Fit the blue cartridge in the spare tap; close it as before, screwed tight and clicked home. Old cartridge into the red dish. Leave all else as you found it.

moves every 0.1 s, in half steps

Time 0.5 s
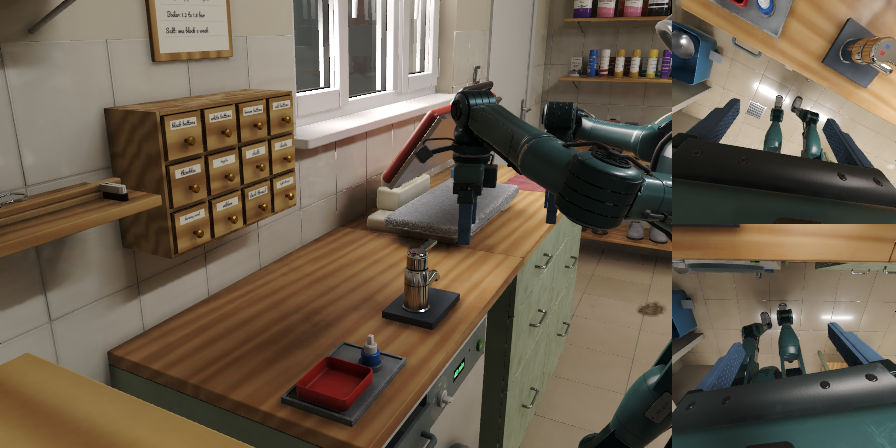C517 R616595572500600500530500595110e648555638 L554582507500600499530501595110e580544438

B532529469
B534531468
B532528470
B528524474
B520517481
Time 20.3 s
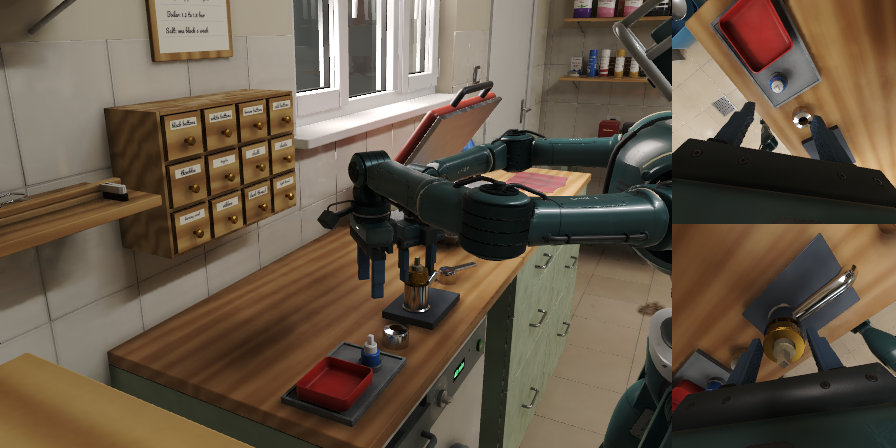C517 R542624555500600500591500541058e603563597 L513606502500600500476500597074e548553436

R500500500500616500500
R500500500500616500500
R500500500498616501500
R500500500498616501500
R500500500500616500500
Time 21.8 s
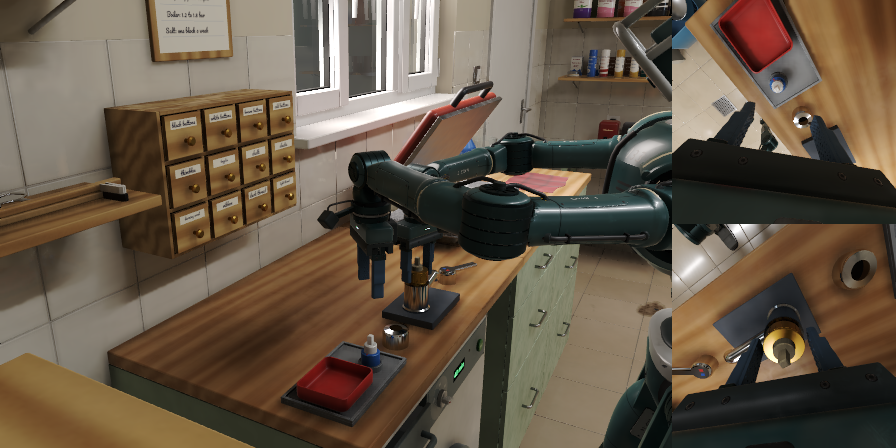C517 R542624555500600500426500433058e603565597 L513606502500600500476500597074e548553436

hold
R500500500500500500460
R500500500500500500460
R500500500500500500460
R500500500500498500460
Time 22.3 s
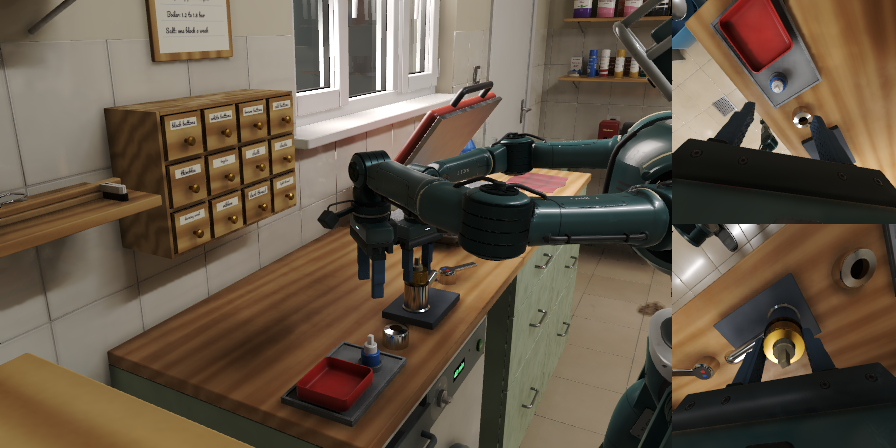C517 R542624555500600501424500435047e603565597 L513606502500600500476500597074e548553436

R500500500500492500490
R500500500500462500490
R500500500500428500490
R500500500500402500500
R500500500500390500500
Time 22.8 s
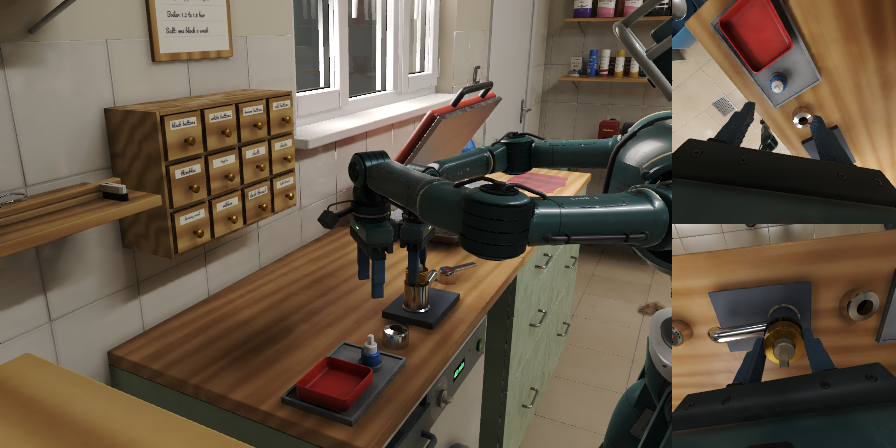C517 R542624555500600500460500408047e603564597 L513606502500600500476500597074e548553436

R500500500500384500500
R500500500500384500500
R500500500500384500500
R500502500500384500500
R500502500501382502500
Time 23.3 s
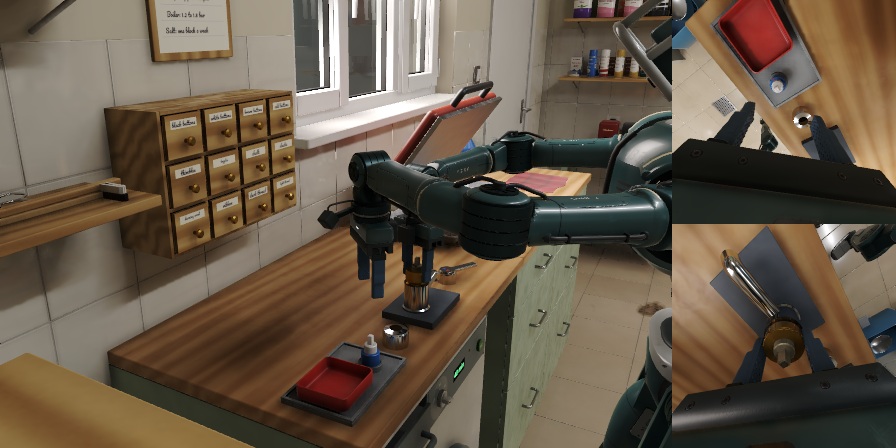C517 R542624555500600500559500419047e603564597 L513606502500600500476500597074e548553436

R500502500501384502500
R500502500501384502500
R500502500501384502500
R500502500501382502500
R500502500501382502500
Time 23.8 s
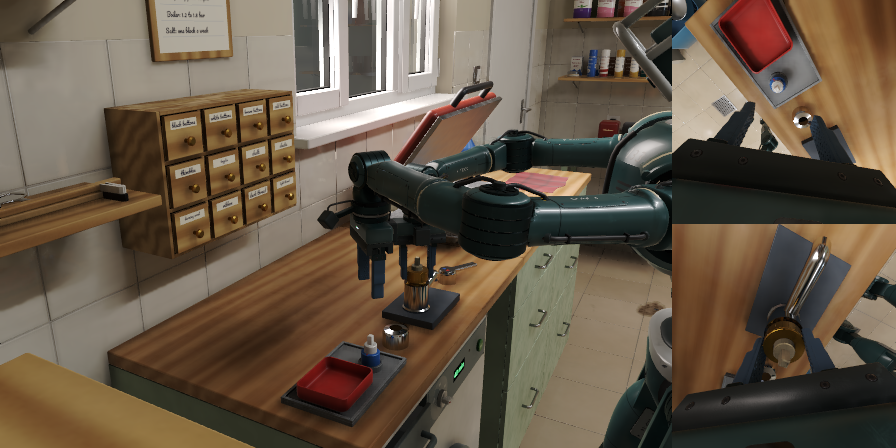C517 R542624555501600500598499521047e602563597 L513606502500600500476500597074e548553436

R500502500501382502500
R500502500501384502500
R500502500499384503500
R500502500499384503500
R500502500499382503500
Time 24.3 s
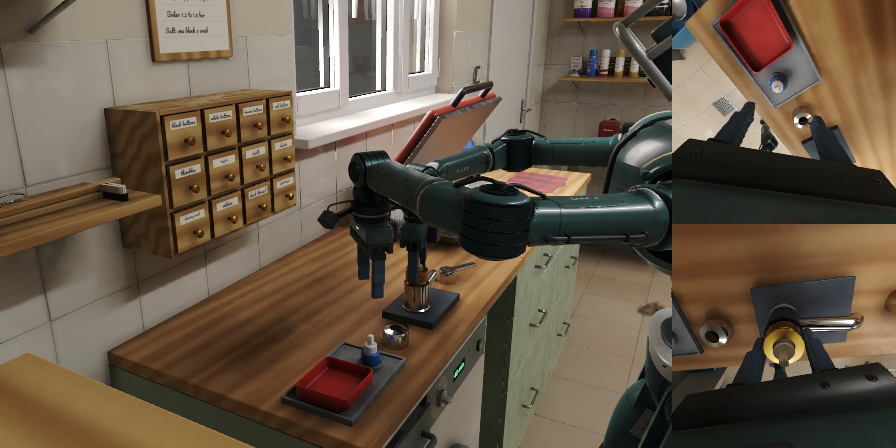C517 R542624555500600500531499595047e602562597 L513606502500600500476500597074e548553436

R500502500500386500500
R500502500500394500500
R500502500500406500500
R500502500500442500500
R500502500500478500511
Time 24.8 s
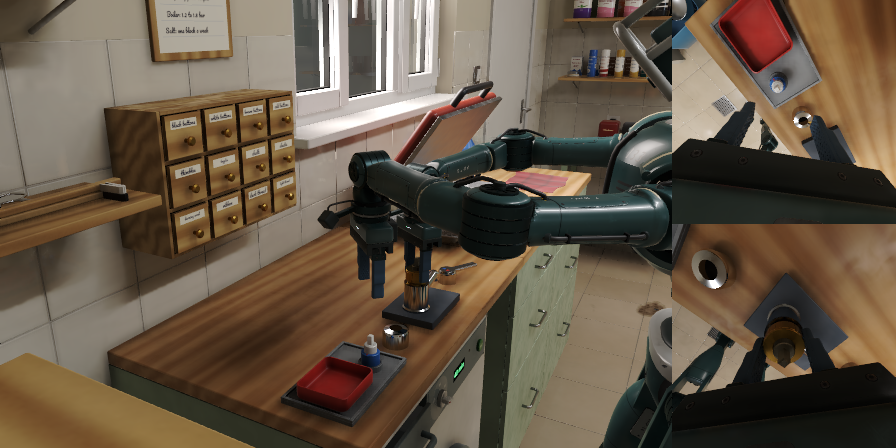C517 R542624555500600500457500590047e602562597 L513606502500600500476500597074e548553436

hold
R500500500
hold
hold
hold
hold
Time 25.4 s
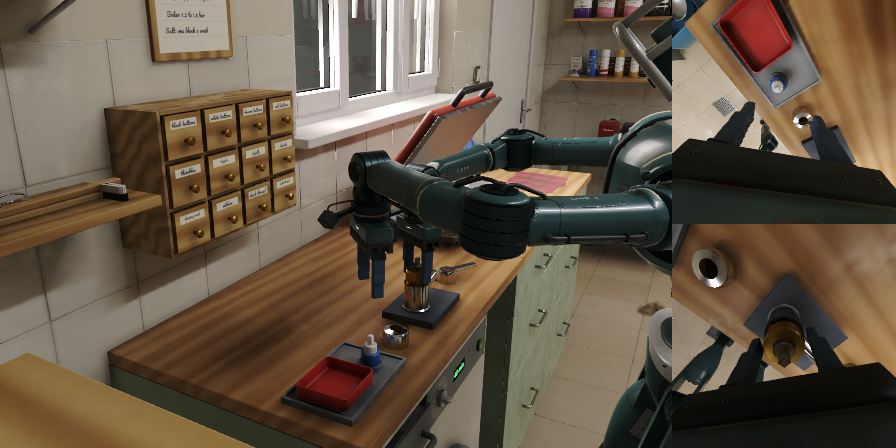C517 R542624555500600500457500590058e602562597 L513606502500600500476500597074e548553436

R500500500500536500500
R500500500500576500500
R500500500498602501500
R500500500498612501500
R500500500500616500500
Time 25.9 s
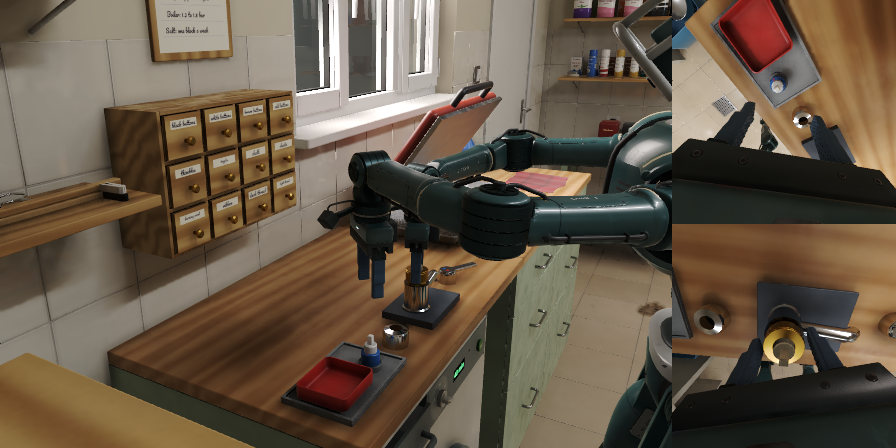C517 R542623555500600500531500595058e603562598 L513606502500600500476500597074e548553436

R500500500499616498500
R500500500499616498500
R501502502500616500500
R500502500500616500500
R500500500500616500500
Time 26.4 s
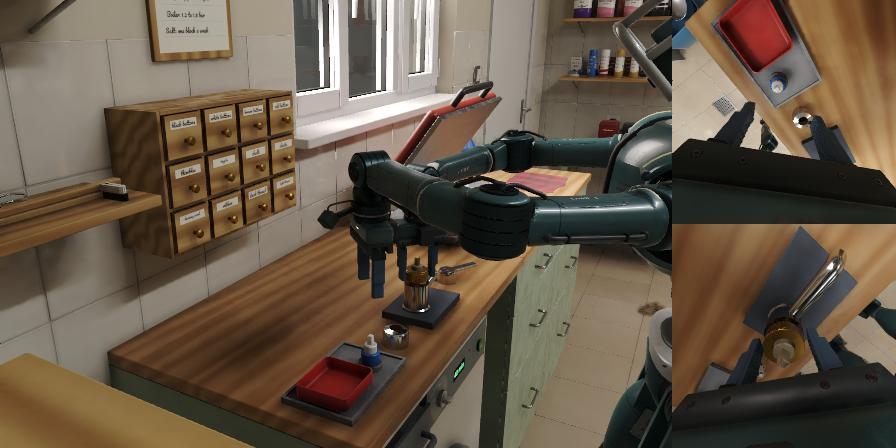C517 R542624555500600500598500521058e603563597 L513606502500600500476500597074e548553436

R500500500500616500500
R500500500500616500500
R500500500498618501500
R500498500498616501500e502494504
R500500500500616500500
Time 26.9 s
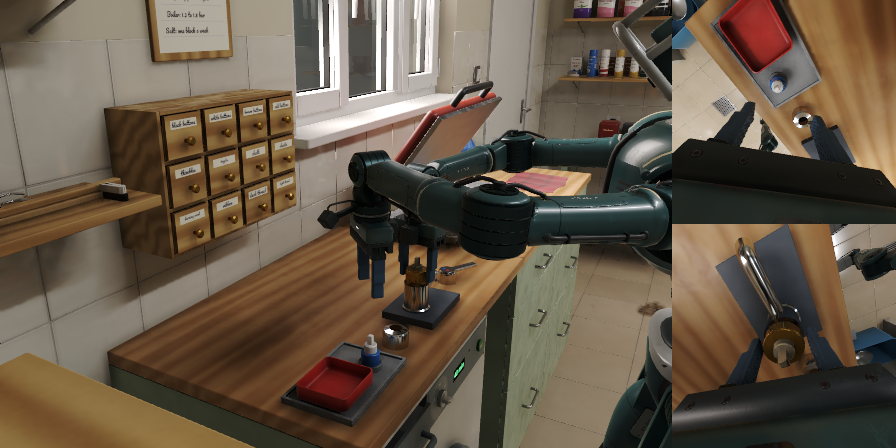C517 R542623555500600500567500426058e603563598 L513606502500600500476500597074e548553436

R500500500500616500500
R500502500500616500500
R500500500500616500500
R500500500499618498500
R500500500499616498500
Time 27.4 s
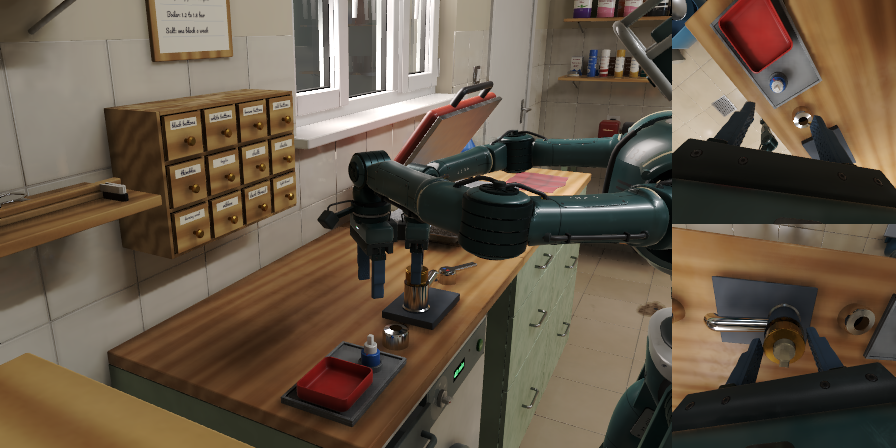C517 R542624555500600500469500405058e603563597 L513606502500600500476500597074e548553436

R500500500500618500500
R500500500500614500500
R500500500500606500500
R500500500500592500500
R500500500500556500500
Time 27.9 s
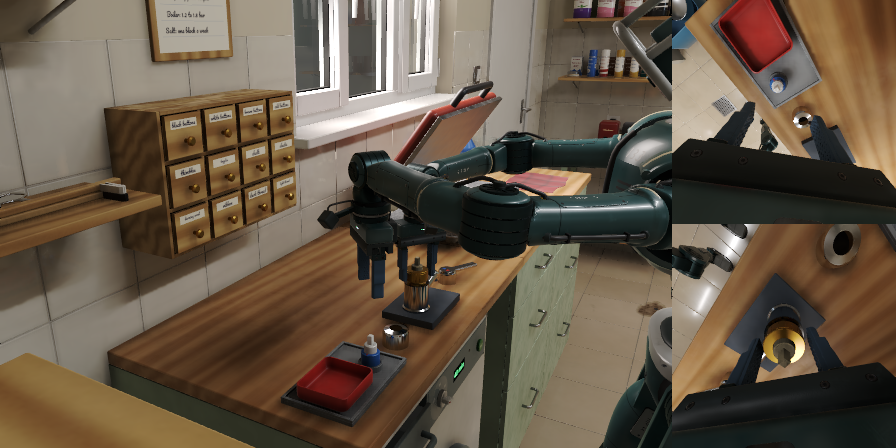C517 R542624555500600500406500466058e603564597 L513606502500600500476500597074e548553436

R500500500500522500500
hold
R500500500500500500460
R500500500500500500460
R500500500500500500460
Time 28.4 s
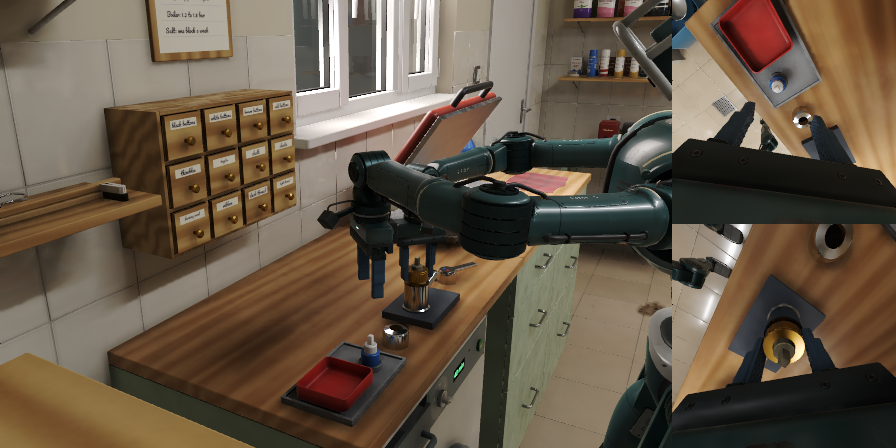C517 R542624555500600500404500471047e603564597 L513606502500600500476500597074e548553436

R500500500500500500460
R500500500500494500490
R500500500500462500490
R500500500500426500490
R500500500500400500500
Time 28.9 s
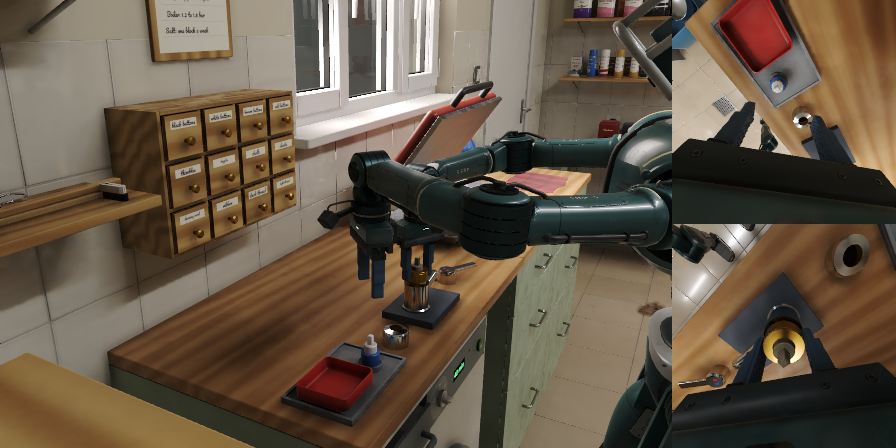C517 R542624555500600500421500439047e603564597 L513606502500600500476500597074e548553436

R500500500500390500500
R500500500500386500500
R500500500500384500500
R500500500501382502500
R500500500501382502500
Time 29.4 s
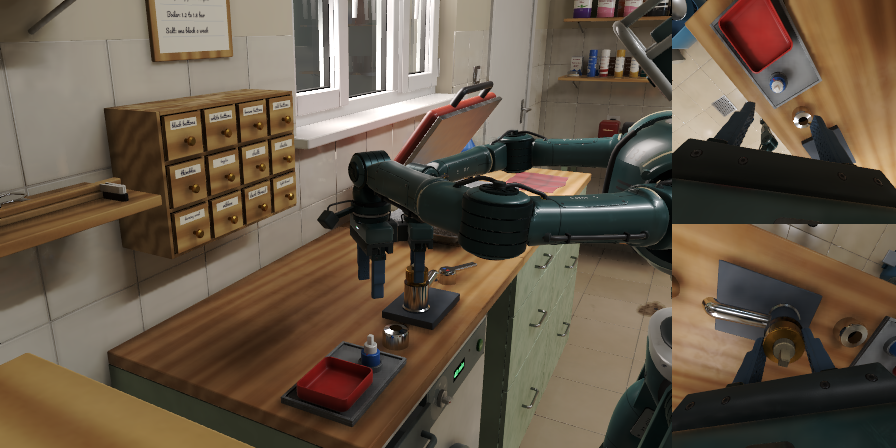C517 R542624555500600500511500401047e603563597 L513606502500600500476500597074e548553436

R500500500501384502500
R500500500501384502500
R500500500501384502500
R500500500501382502500
R500500500501384502500
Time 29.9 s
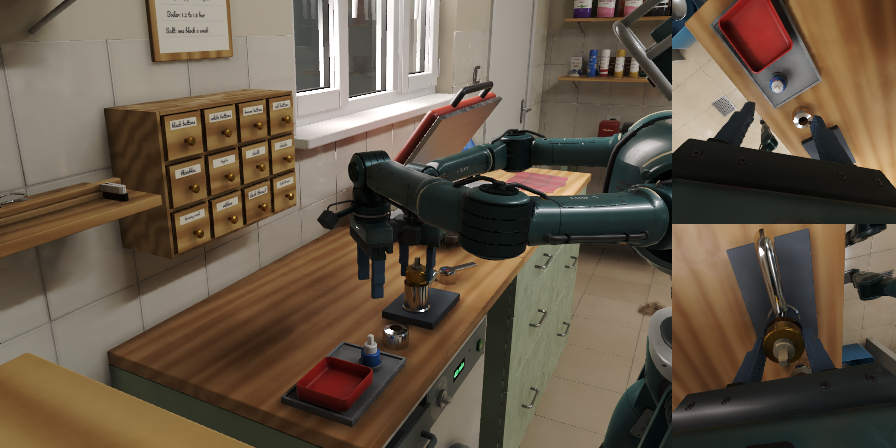C517 R542623555501600500592499460047e602563597 L513606502500600500476500597074e548553436

R500500500501384502500
R500500500501384502500
R500500500501384502500
R500502500499382503500
R500502500499384503500
